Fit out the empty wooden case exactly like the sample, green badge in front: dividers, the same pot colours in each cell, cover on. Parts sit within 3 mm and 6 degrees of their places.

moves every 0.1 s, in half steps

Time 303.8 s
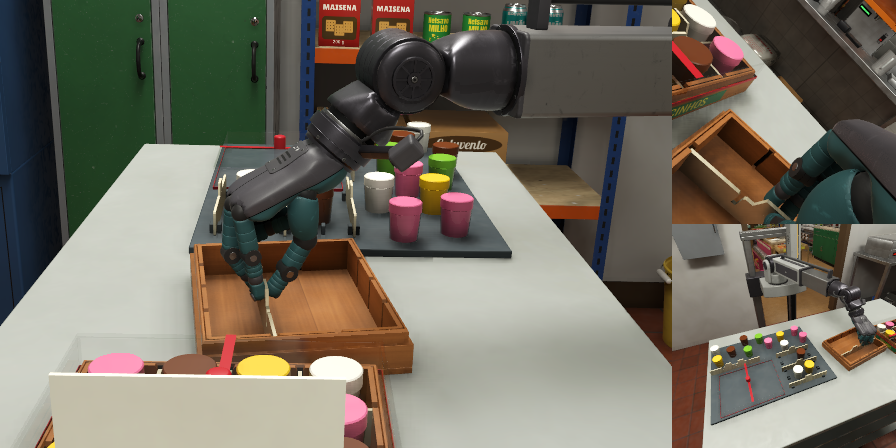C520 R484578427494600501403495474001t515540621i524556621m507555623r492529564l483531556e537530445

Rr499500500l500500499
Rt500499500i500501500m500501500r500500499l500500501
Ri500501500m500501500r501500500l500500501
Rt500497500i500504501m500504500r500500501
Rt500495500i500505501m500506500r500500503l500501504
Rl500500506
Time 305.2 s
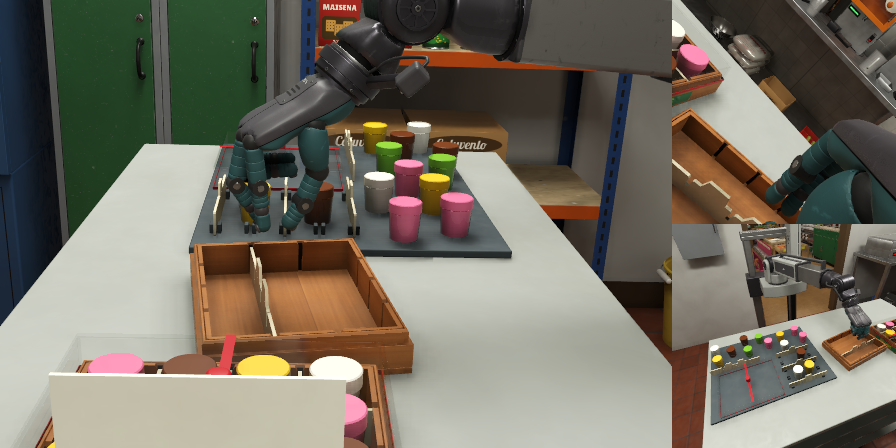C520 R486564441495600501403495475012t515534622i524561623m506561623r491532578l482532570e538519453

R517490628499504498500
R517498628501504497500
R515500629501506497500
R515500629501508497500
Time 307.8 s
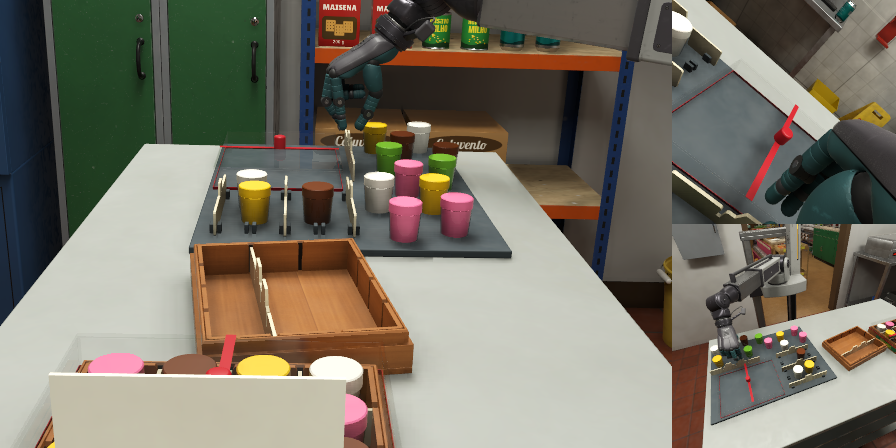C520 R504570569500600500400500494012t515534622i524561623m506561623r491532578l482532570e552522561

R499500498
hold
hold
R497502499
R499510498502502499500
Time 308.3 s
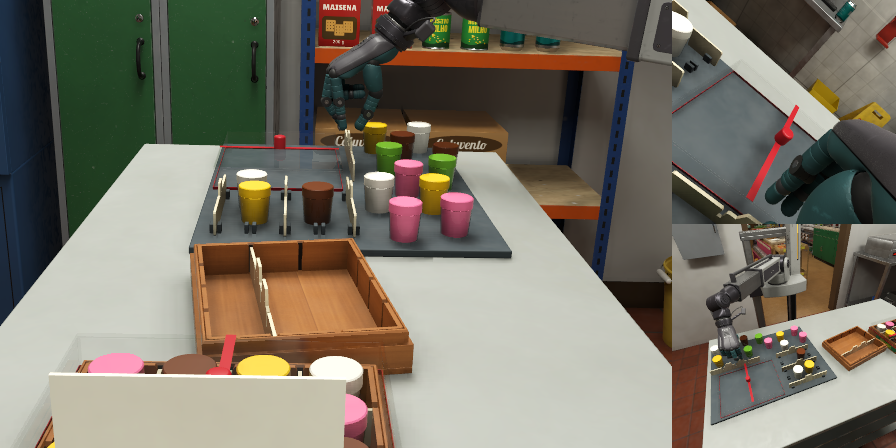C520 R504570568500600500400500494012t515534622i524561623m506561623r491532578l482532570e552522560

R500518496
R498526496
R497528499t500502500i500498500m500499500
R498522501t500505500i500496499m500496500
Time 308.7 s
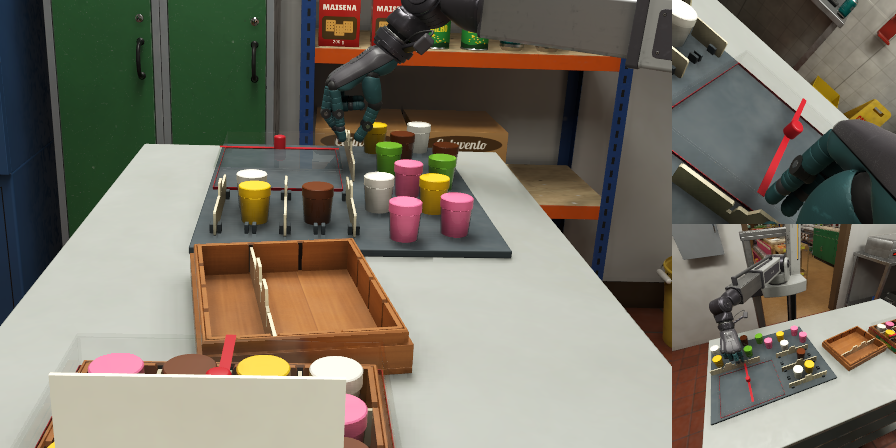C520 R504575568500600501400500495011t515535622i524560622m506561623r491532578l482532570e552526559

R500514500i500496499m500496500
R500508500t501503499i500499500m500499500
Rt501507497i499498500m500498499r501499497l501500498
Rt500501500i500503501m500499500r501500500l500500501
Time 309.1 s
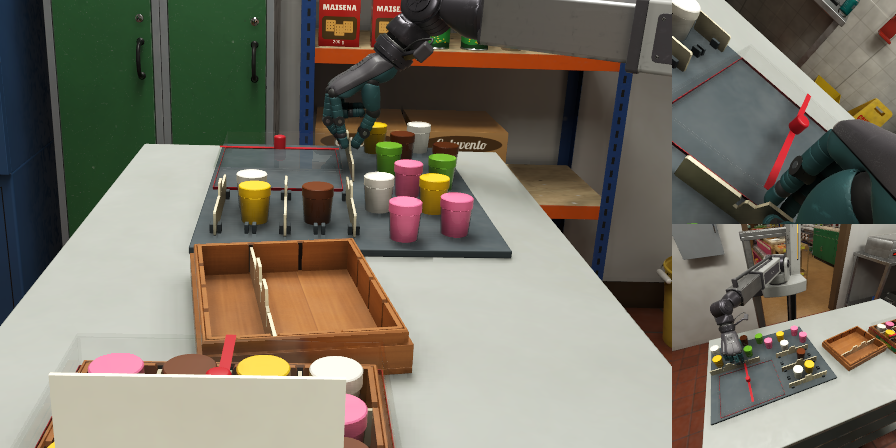C520 R504577568500600501400500495002t515540621i523557622m506558622r491531578l482532569e552528559

Rt500499501i501500500
Rt500501500i500499500
Rt501507497i499495498m500497498r500499497l501500498
R500496500t501511495i499494498m500495497r500499496l502499496
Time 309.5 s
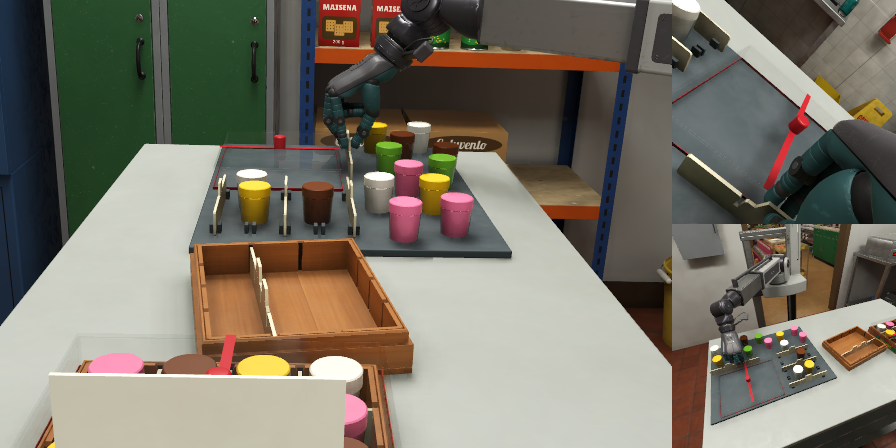C520 R504577568500600501400500495001t515541621i523557622m506557622r492531578l482532570e552528559

R500476500t501509497m500495498r500499496
R497452499t501509497i499495499r500499496l502499496
R499434498r500499496l502500496
R499426492t501509496m499495498r500499496l501499496
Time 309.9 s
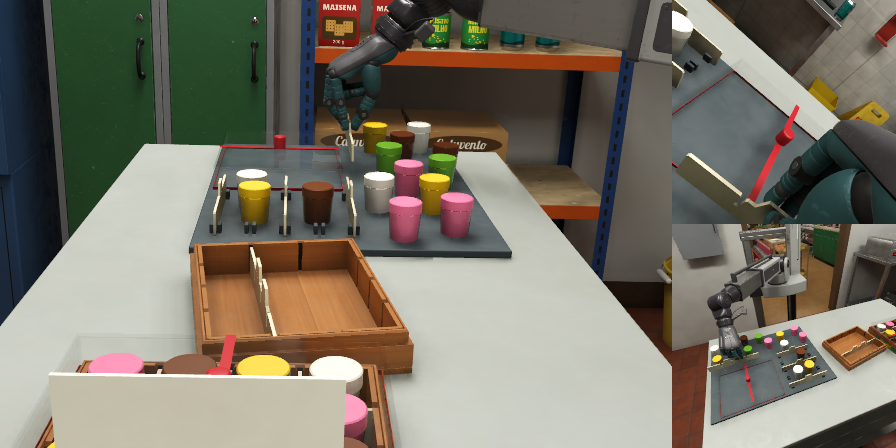C520 R504568568500600501400500495000t515542621i523556621m507556622r492530573l483531564e552520559

R497440469i499494498m499494498r500499496l501499496
R495462439t501510496r500499496l500499496
R494478407500498500500r500499496
R493492385500496500500r499499496l500501498
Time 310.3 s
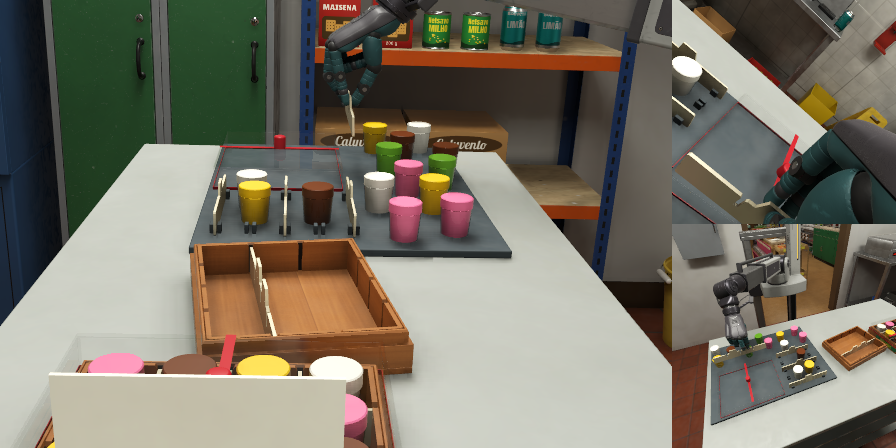C520 R503558555500600501400500495000t515542621i523555621m506555623r492529568l483530559e553512548

R492498377500496500500i499495499r499500496
R491500375500496500500
R492500377501496502500r500500497l501501499
R493500376501496502500
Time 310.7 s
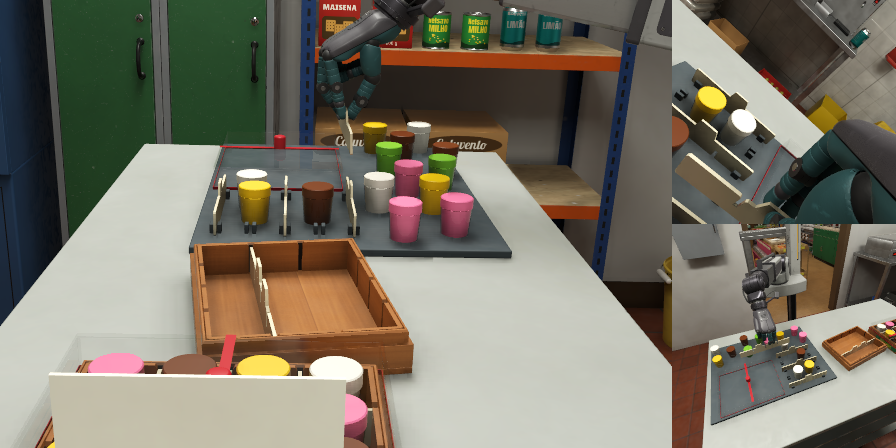C520 R502558529499600502400499492000t515542621i523555621m506555623r492529566l483531557e553512525

R493500376501494502500
R492502377
R492502377499494503500
R493502376499494503500
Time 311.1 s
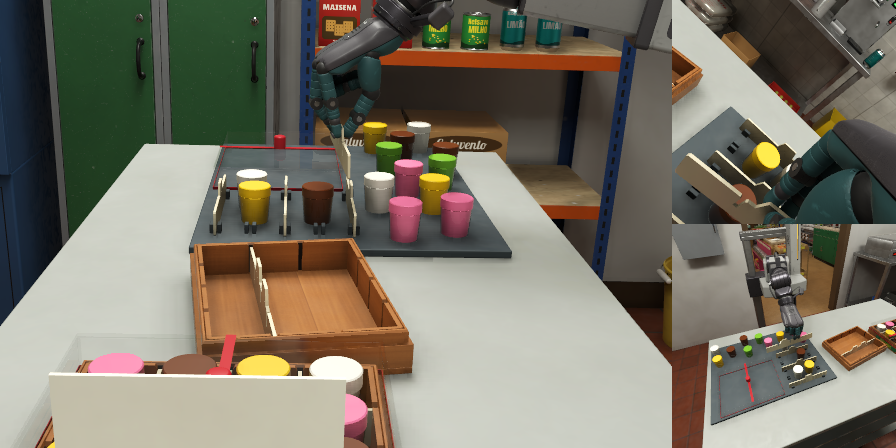C520 R500558501498600503401498488000t515542621i523555621m506555623r492528565l483531557e553512503

R493500376501494502500
R492500377
R492500379498496501500
R492500379499494503500
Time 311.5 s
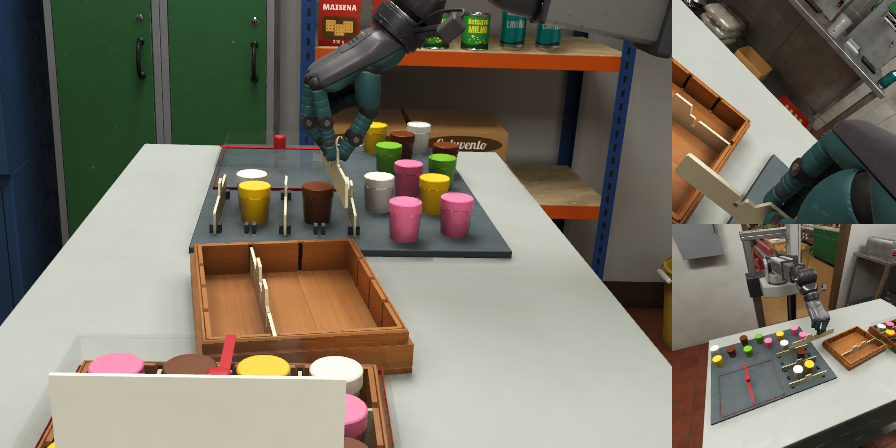C520 R499558474497600504401497485000t515542621i523555621m506555623r492528565l483531557e552513481

R492500379501494502500
R492502377
R492504377498496501500
R492508383499496503500
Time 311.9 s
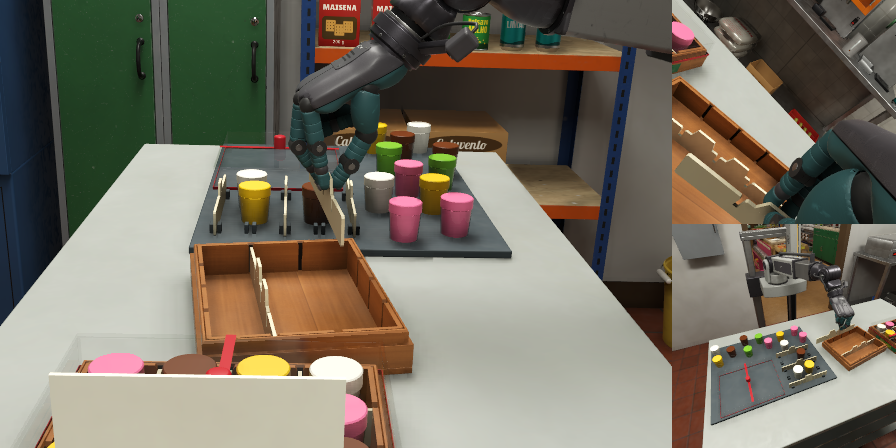C520 R498558447496600504402496482000t515542621i523555621m506555623r492528565l483531557e551513459

R493520400
R495532424
R498538455
R499534483
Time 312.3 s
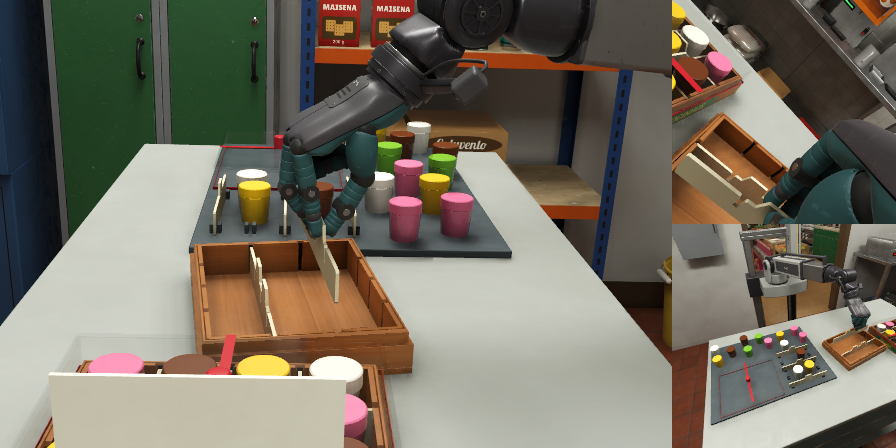C520 R497565430495600505402496481000t515542621i523555621m506555623r492528565l483531557e550518444

R500520496
hold
R499500503500498500500
hold
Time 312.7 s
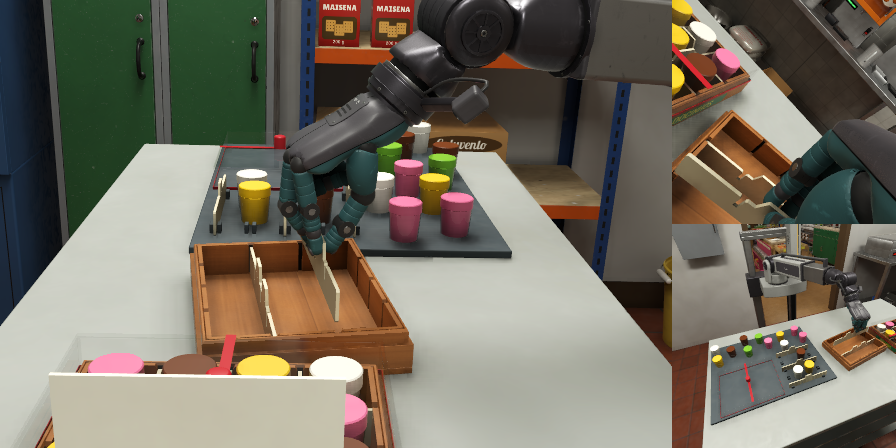C520 R497567429494600504402495480000t515542621i523555621m506555623r492528565l483531557e550520444

hold
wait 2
R499500503
R501504502504500500500
R501508502
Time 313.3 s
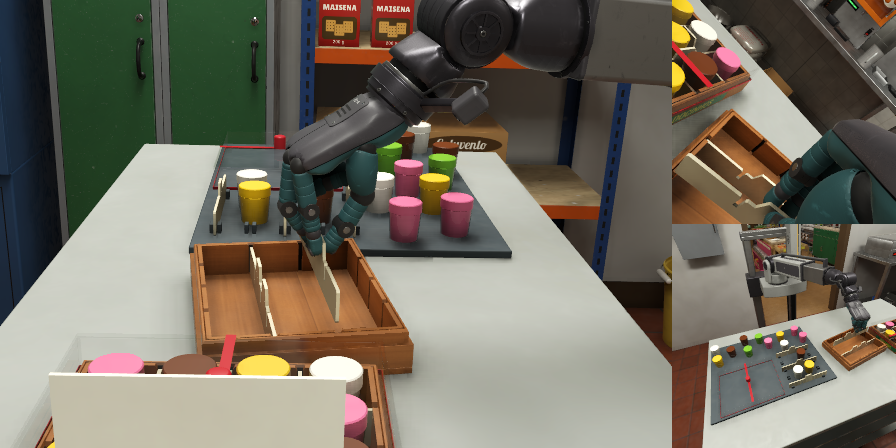C520 R497568429494600506402496480000t515542621i523555621m506555623r492528565l483531557e550521443

R501510502
R499510503
R499512503
R500512500
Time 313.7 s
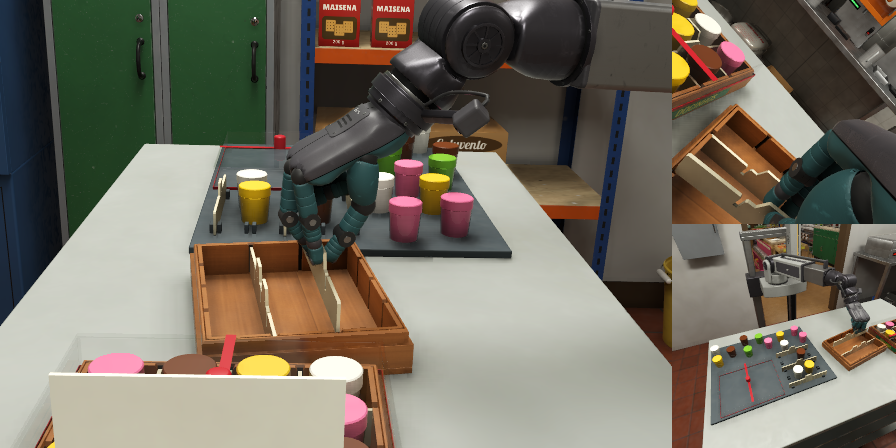C520 R497570429494600506402496480000t515542621i523555621m506555623r492528565l483531557e550523443

R500512500
R500510500
R499510503
R499510503
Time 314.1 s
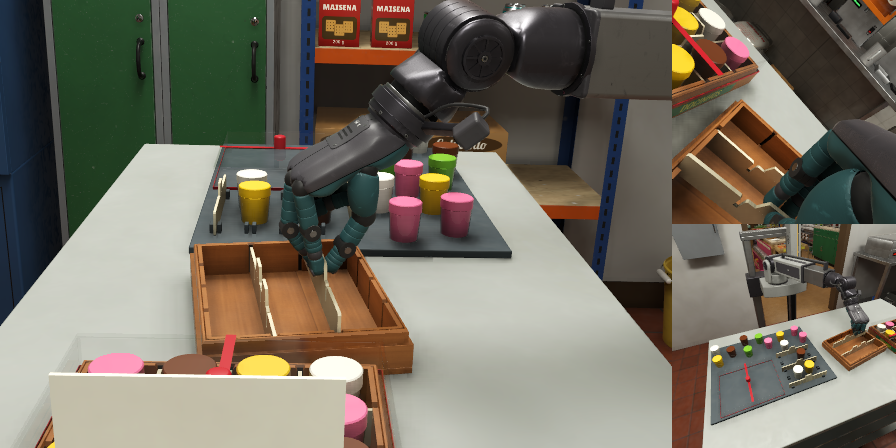C520 R497572429494600506402496480000t515542621i523555621m506555623r492528565l483531557e550525443

R497510503497500499500
R498510505496500500500
R498512505496500500500
R500512504
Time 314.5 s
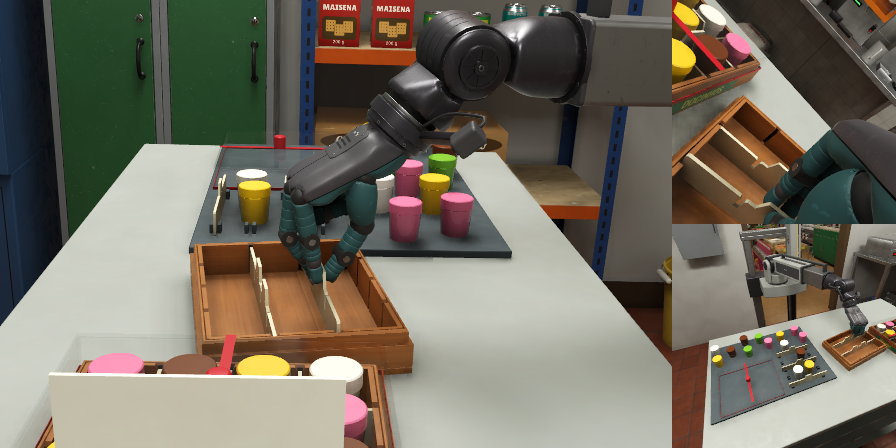C520 R497575429495600504402496480000t515541621i523555621m506555623r492528565l483531557e550527444

R499512503497500499500
R499510503
R499510503
R499510503
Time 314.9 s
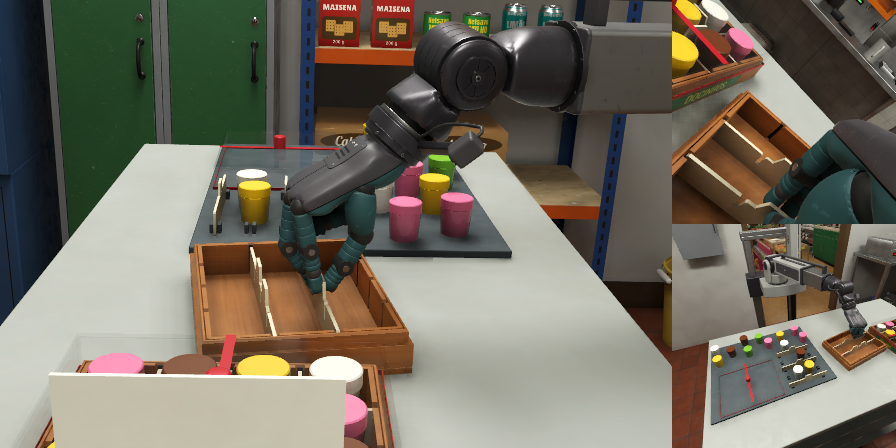C520 R497577429495600503402496480000t515541621i523555621m506555623r492528565l483531557e550529445

hold
hold
R501498502t500509496i499497499
Rt500504499i500499500m500498499r500500499
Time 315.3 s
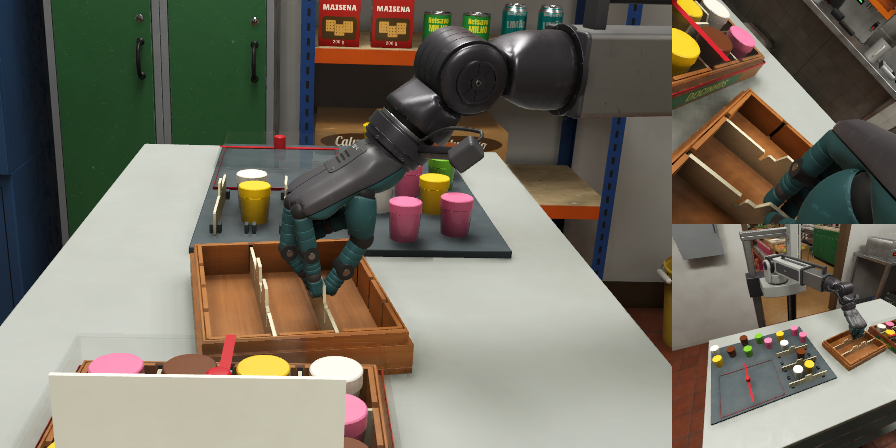C520 R497578429495600503402496480000t515541621i523555621m506555623r492528565l483531557e550529445

R499498503t500499500i501500500m500501500r500500501
Ri500501500r499500500
Rm500501500r500500499
Rt500499500i499501501m500501500r500500499
Rt500498500i500502501m500502500
Rt500495500i500505501m500505500r500500502l500500502
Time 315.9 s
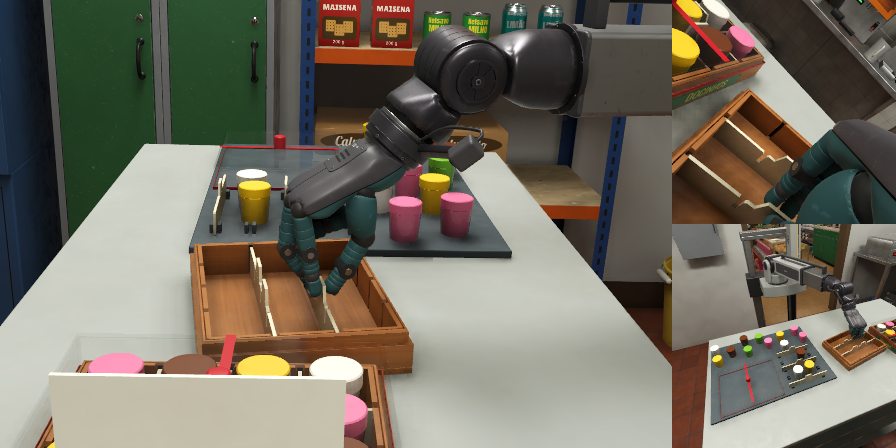C520 R497578429495600503402496480003t515539622i523557622m506558623r492528565l483531557e550529445

Rt500495500r500500505l499500502
Rt500496500r499502509l499500508
R499490503r499502508l500500510
R499468503r499502507l500501509
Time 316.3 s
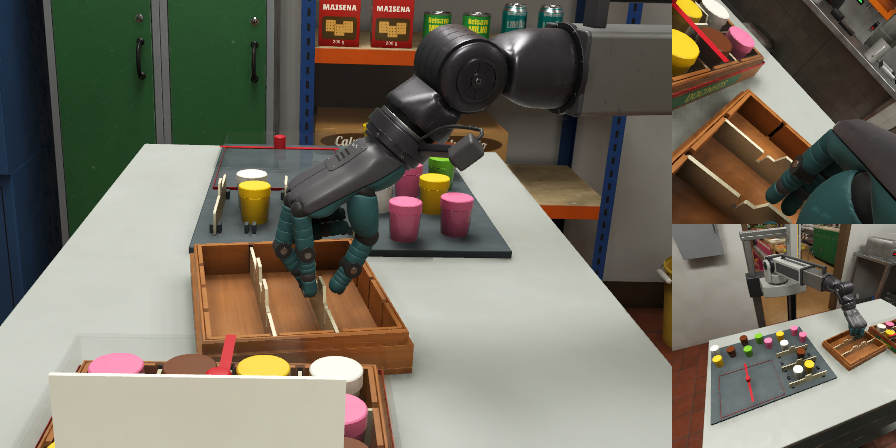C520 R497577429495600503402496480013t515534622i523561623m506562623r491530574l483531564e550529445

R495450509t500498500i500502500m500501500r500501503l500501506
R486446528r500501502l500501502
R474452555499502498500l500501502
R461468585497504499500l500501502
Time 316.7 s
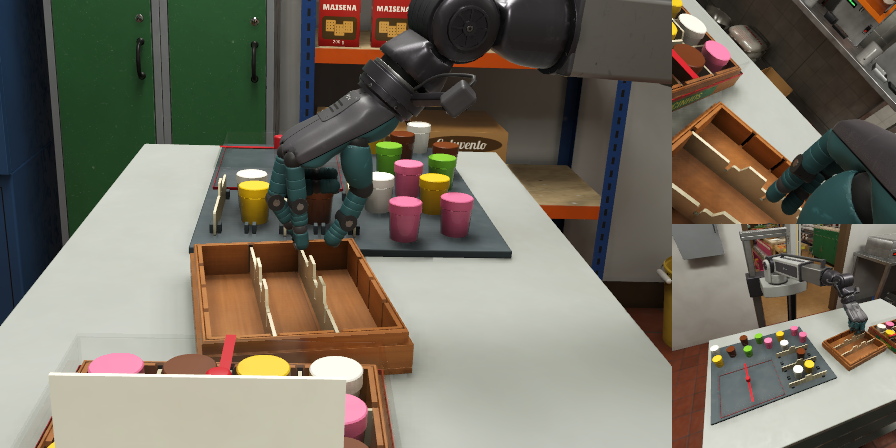C520 R494566435495600503402496481016t515532622i523563623m506563623r491531578l482532569e547520450

R452482604499506498500
R448494615499506498500
R448500615499508498500l500500501
R448500615499508498500
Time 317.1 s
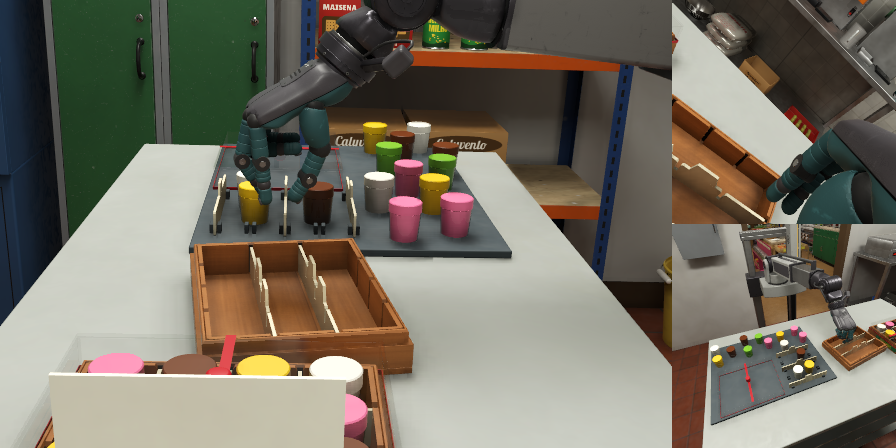C520 R484564459497600502401497486016t515532622i523563623m506563623r491531579l482532570e537517468

R447500613499508498500
R448500615499508498500
R448502615499508498500
R449504612499508498500
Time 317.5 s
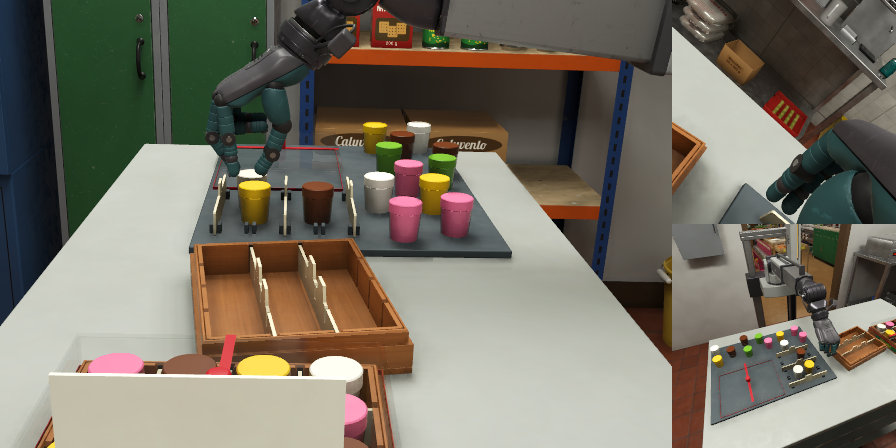C520 R472564483499600501400499491016t515532622i523563623m506563623r491531579l482532570e525517488

R453508606499506498500
R458516593500504500500
R466522572
R479524546500502500500
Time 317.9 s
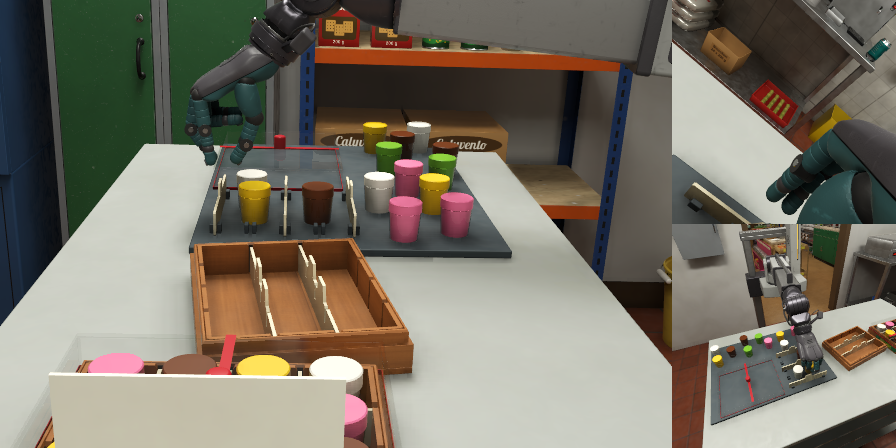C520 R463567503500600500400500494016t515532622i523563623m506563623r491531579l482532570e515519505

R491520524
R497512508
hold
hold
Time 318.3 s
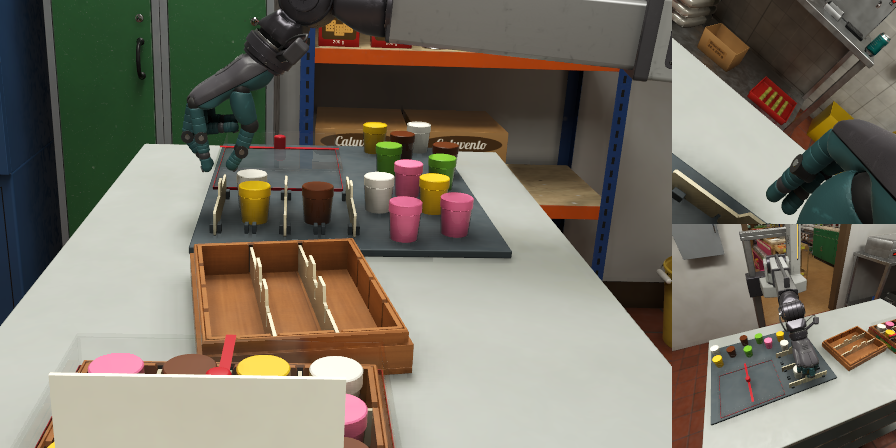C520 R462570506500600500400500495016t515532622i523563623m506563623r491531579l482532570e514522508

hold
hold
R500506500
R499514498t500501500i500497499m500498500
R499524498t500504500i500494499m500495500
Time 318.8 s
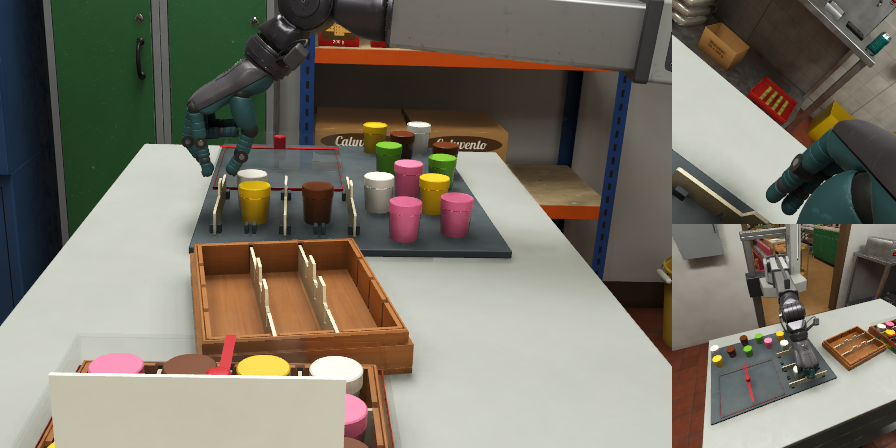C520 R462572505500600500400500495014t515533622i523561622m506562623r491531579l482532570e514523507

R500528500501500502500i500496499m500495500
R499524503t500504500i500499500m500495500
R498514501t500503501i500498500
R500506500t501500500i500499500m500499500
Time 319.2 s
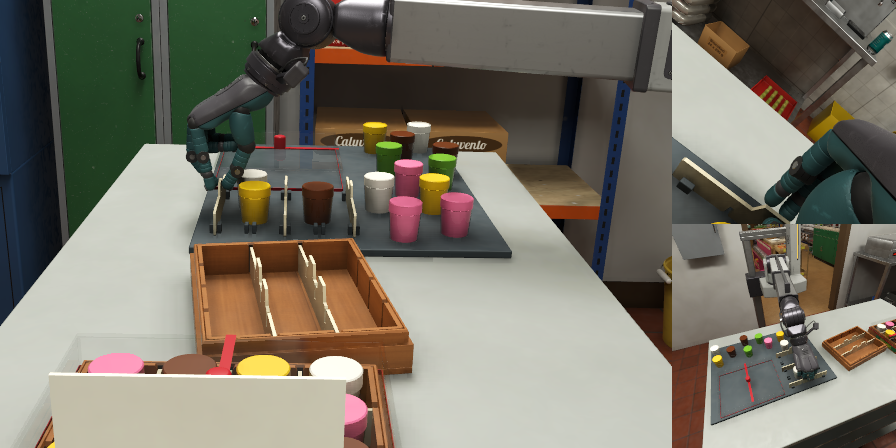C520 R462577506499600500400499495005t515537622i523558622m506556623r491531579l482532570e514527507

Rt501505498i500496499m500497499r500499498l500500499
Rt500501500i500501500m500499500r500500499l500500501
Rt500504499i500499500m500498499r500500499l501500500
Rt500508497i499497499m500496498r500499496l501500498
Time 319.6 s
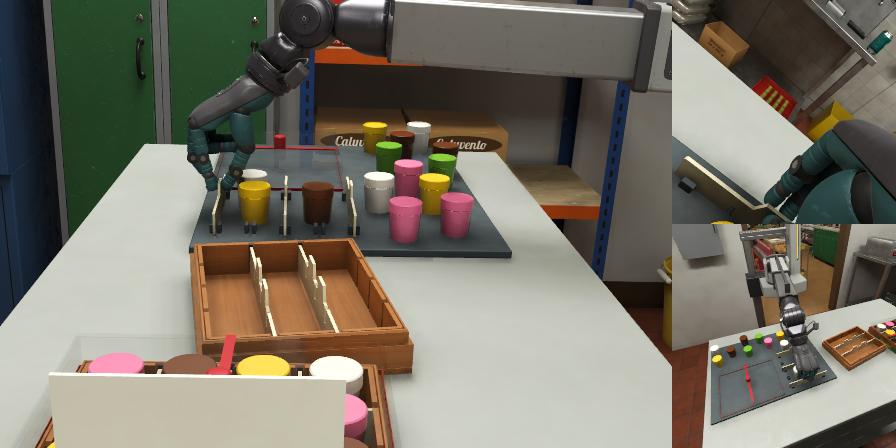C520 R462577505499600500400499495002t515539621i523557622m506555623r491531578l482532570e515527507

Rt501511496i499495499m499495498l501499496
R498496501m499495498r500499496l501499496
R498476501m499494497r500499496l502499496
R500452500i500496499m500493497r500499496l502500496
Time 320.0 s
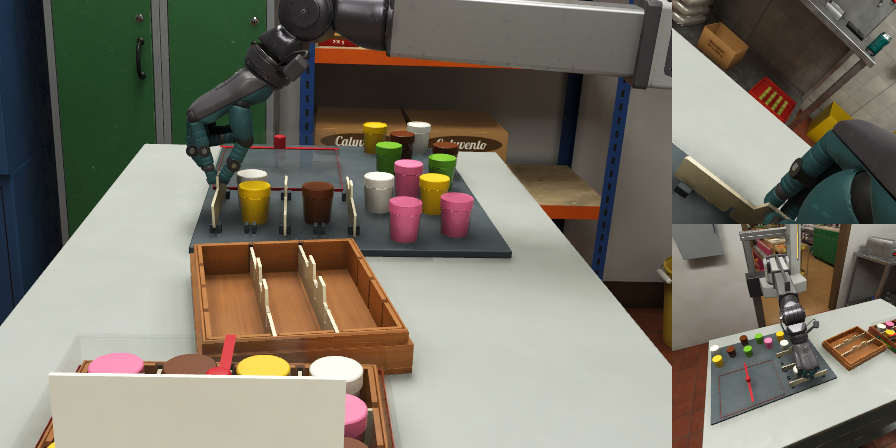C520 R462573505499600500400499495000t515541621i523555621m506555622r492530573l483531564e514526507

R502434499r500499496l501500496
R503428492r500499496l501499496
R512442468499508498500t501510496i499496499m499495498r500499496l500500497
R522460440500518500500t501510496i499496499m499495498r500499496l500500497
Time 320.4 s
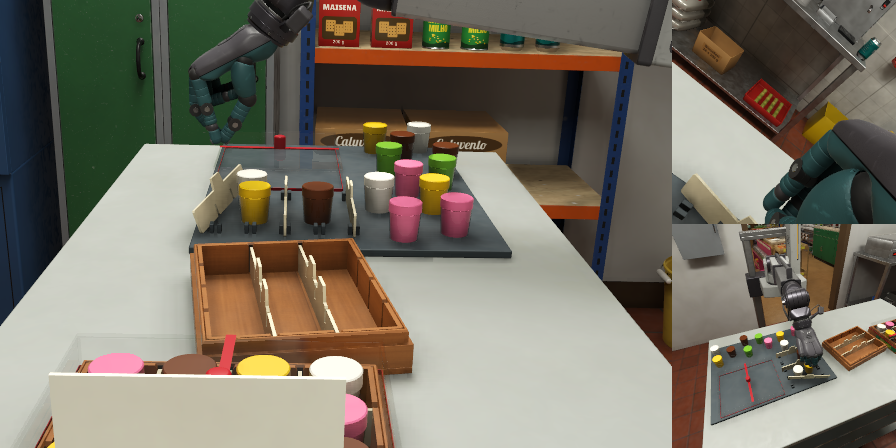C520 R464560501500600500400500499000t516544620i523553621m506551621r492529569l484531559e516514504

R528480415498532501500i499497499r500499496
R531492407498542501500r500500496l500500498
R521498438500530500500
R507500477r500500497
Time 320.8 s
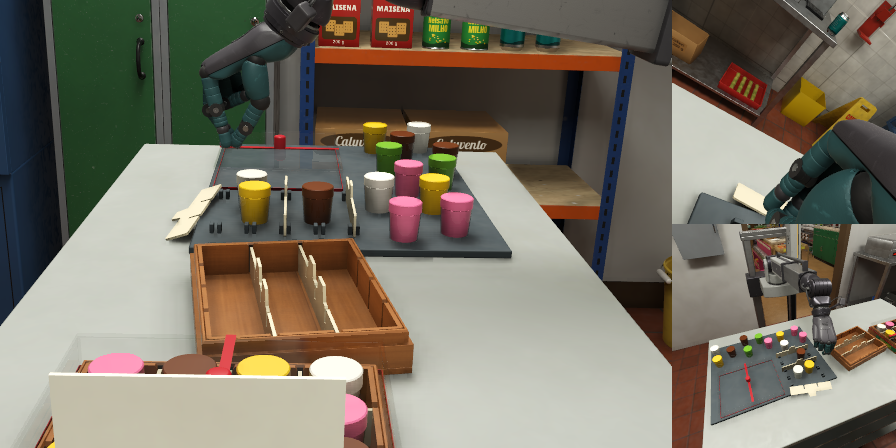C520 R469558486499600500402499522000t516544620i523554621m505551621r492528565l483531556e522511484

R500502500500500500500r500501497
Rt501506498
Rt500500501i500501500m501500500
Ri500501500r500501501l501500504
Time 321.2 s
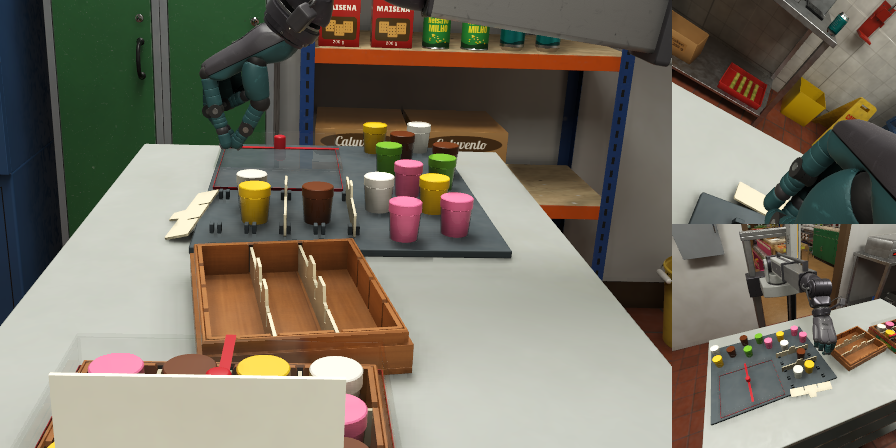C520 R469558486499600500402499521000t516543621i523554621m506552622r492529564l483531556e523512484

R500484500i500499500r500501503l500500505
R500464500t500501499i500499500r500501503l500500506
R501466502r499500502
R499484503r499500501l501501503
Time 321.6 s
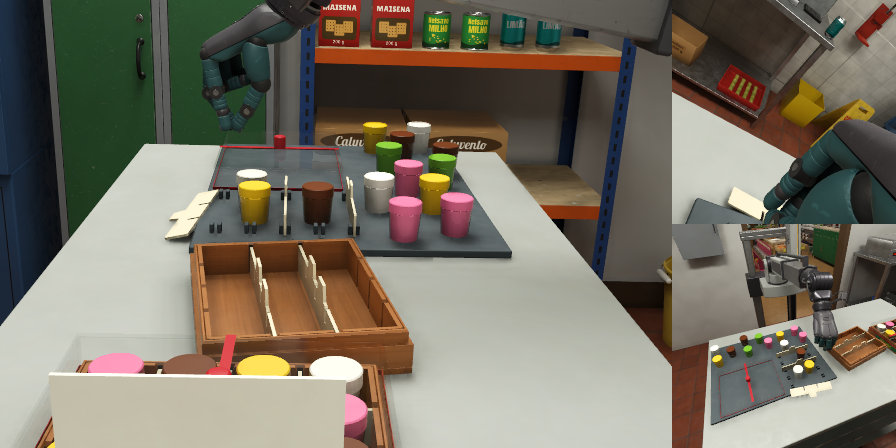C520 R469552485499600500402499521000t516543621i523555621m507552622r492530569l483530561e523507484

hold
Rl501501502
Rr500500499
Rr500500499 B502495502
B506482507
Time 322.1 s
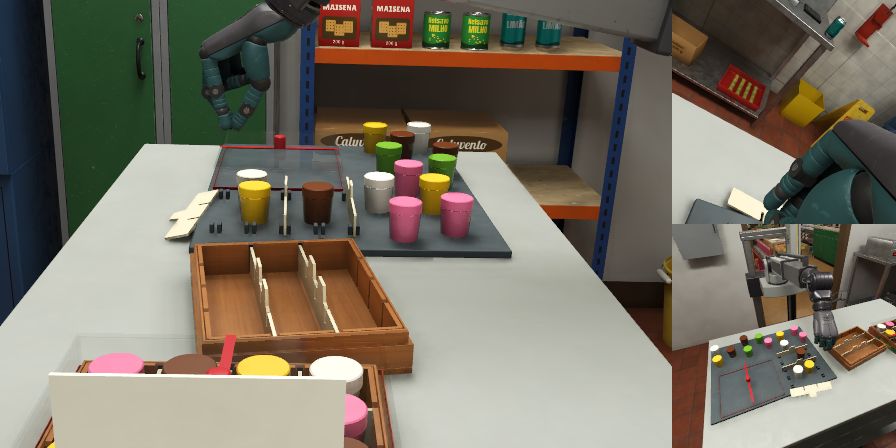C520 R469552485499600500402499521000t516543621i523554621m507552622r492530570l483531562e522507484

B512468512
B516457516
B518451519
B518451519
